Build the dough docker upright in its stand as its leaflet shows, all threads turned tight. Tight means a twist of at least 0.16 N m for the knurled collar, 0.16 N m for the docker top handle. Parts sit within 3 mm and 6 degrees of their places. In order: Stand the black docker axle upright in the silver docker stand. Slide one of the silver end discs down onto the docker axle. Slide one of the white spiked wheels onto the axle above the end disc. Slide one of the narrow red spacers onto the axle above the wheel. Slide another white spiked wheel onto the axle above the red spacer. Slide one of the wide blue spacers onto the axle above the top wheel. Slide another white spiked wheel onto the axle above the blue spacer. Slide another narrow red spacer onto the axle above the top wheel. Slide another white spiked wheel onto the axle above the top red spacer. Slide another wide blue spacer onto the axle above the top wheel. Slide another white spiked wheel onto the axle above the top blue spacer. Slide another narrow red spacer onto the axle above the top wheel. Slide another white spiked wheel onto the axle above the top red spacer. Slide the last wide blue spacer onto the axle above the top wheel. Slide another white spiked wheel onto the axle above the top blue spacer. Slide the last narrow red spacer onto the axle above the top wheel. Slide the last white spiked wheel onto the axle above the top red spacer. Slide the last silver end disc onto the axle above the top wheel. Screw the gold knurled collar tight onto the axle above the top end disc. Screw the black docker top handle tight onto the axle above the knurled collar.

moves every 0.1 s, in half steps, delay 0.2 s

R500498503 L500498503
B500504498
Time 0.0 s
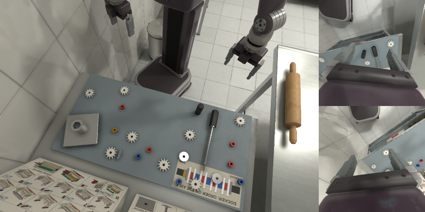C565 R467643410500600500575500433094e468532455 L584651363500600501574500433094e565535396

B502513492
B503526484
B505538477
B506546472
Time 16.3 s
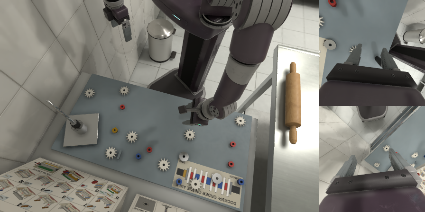C565 R466643404500600500561500420094e483527439 L531678322461589521508480598057e555561333

L485520422483450533500
L500520411478448529500
L514520407475448523500
L527522410472452518500
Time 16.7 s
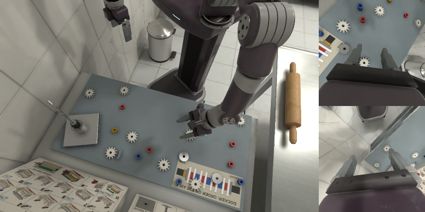C565 R466643404500600500561500420094e483527439 L527683305438578493474488596057e562572332

L536524418474456512500
L527514452484472507500
L510504488
hold
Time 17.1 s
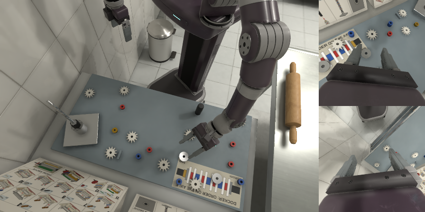C565 R466643404500600500561500420094e483527439 L533688289437568463448498585057e567583333

hold
hold
hold
L503514497497498500500
L504528495497496500500
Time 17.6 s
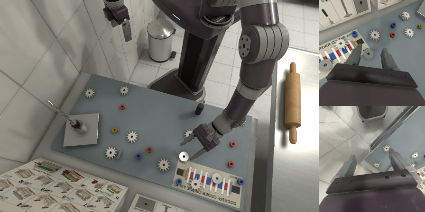C565 R466643404500600500561500420094e483527439 L533688289437568462447499585057e567583333

L503524497
L503510500
hold
L500498503
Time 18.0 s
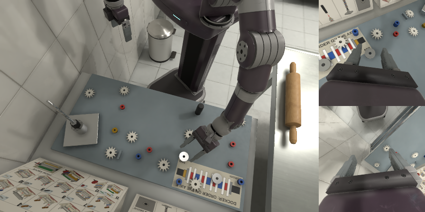C565 R466643404500600500561500420094e483527439 L533693287438567460446500584057e567588332

hold
hold
L491516498
L483536496
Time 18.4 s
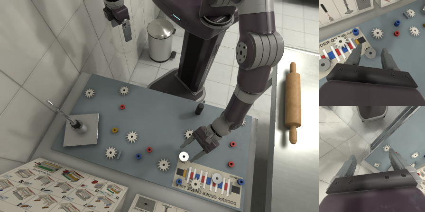C565 R466643404500600500561500420094e483527439 L534693287438567460446500584057e567588332

L484540497
L491532498
L497522500
L500514503
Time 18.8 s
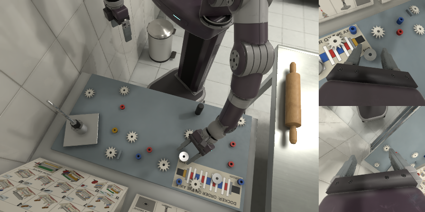C565 R466643404500600500561500420094e483527439 L530701286438567460446500584057e565597331

L500510503
L500506503
hold
hold
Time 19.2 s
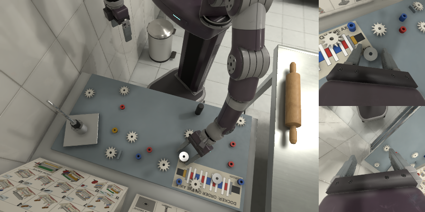C565 R466643404500600500561500420094e483527439 L530704286438567460446500584057e565600331

L502496501500498500478
hold
hold
hold
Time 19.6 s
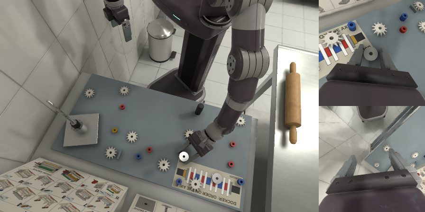C565 R466643404500600500561500420094e483527439 L531704286438567459445500584039e565600332

L499494502
L497472503
L493444505499502502500
L474426512499506502500
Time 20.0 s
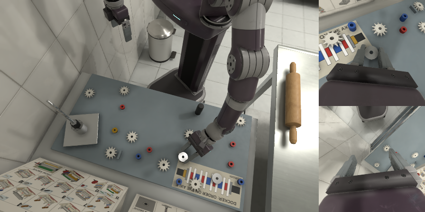C565 R466643404500600500561500420094e483527439 L530702286438567459445500583038e565597332

L450420518500508500500
L428426526500510500500
L414432530500512500500
L412436530502514501500
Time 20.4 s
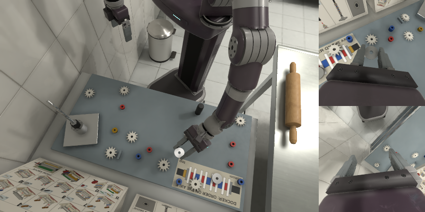C565 R466643404500600500561500420094e483527439 L521686289437567462449501586038e558581334

L413436531500514503500
L413434531500514503500
L412434533499514502500
L410436531500512500500
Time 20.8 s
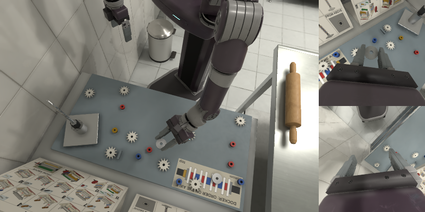C565 R466643404500600500561500420094e483527439 L502673295433567468457500590038e546569338

L410436531502512501500
L410434531500514503500
L413436531499514502500
L415436533500512500500
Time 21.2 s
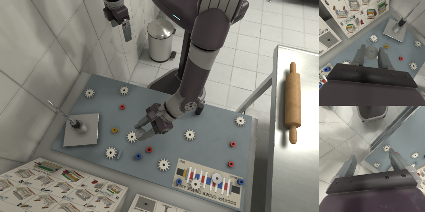C565 R466643404500600500561500420094e483527439 L482659302430567474466500594038e535558346

L413434531502512501500
L413434531502514501500
L413436531499514502500
L415436533499512502500
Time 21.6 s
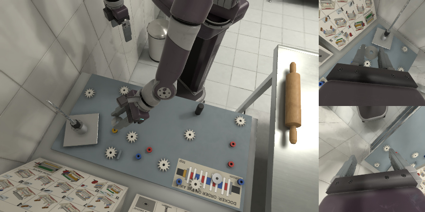C565 R466643404500600500561500420094e483527439 L463645308429567481475500597038e527550352

L415434533500512503500
L416436531502512501500
L414438530500512500500
L418444525499512502500
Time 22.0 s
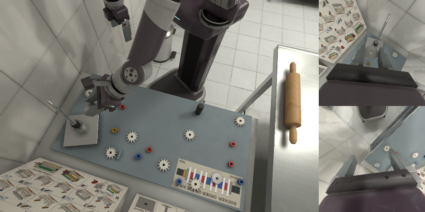C565 R466643404500600500561500420094e483527439 L441630316427567489484500599038e519544358

L425454520499510502500
L440472512
L455486504
L476492501
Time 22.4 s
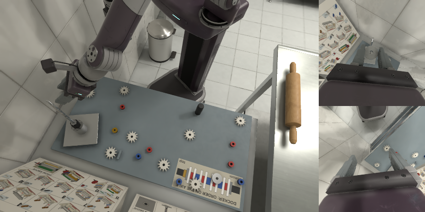C565 R466643404500600500561500420094e483527439 L427623319427567493490500600038e512543360

hold
hold
hold
hold
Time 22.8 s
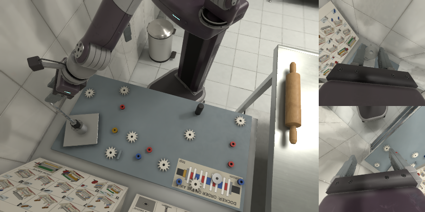C565 R466643404500600500561500420094e483527439 L424622319426567492490500600038e511544360

hold
L502500501
hold
hold
hold
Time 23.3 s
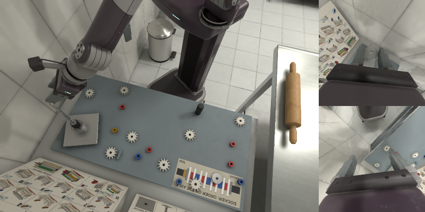C565 R466643404500600500561500420094e483527439 L424622319426567492490500600038e511544360

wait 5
L520498504
L542498507
L550496506
L549498507
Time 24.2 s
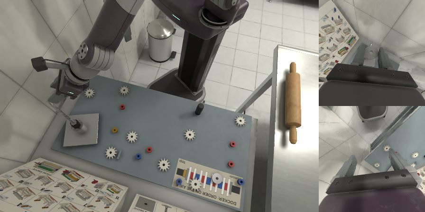C565 R466643404500600500561500420094e483527439 L428622319426567492490500599038e513542360

L542500507
L532500506
L517498504
hold
